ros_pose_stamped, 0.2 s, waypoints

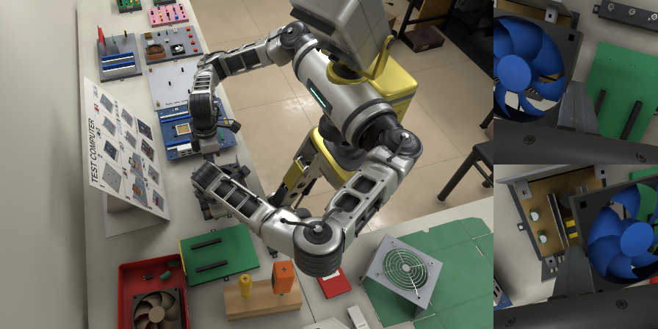R 386 -83 131, 3 22 -98, 11 97 22, 0. L 403 57 130, -17 -19 -97, 7 98 -21, 0. Base. Camera 539 559 996, -23 -56 -80, -92 39 -1
right_pose: {position: {x: 0.3856, y: -0.0831, z: 0.1306}, orientation: {x: 0.055, y: 0.992, z: 0.110, w: 0.009}}
right_gripper: {position: 0.0000}
left_pose: {position: {x: 0.4029, y: 0.0574, z: 0.1303}, orientation: {x: -0.045, y: -0.990, z: 0.100, w: 0.083}}
left_gripper: {position: 0.0000}
base: {forward: 0.0000, left: 0.0000, turn_left: 0.000}

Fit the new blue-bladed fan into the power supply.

right_pose: {position: {x: 0.3644, y: -0.1166, z: 0.1280}, orientation: {x: 0.053, y: 0.992, z: 0.115, w: 0.007}}
left_pose: {position: {x: 0.3809, y: 0.0170, z: 0.1282}, orientation: {x: -0.046, y: -0.990, z: 0.108, w: 0.084}}
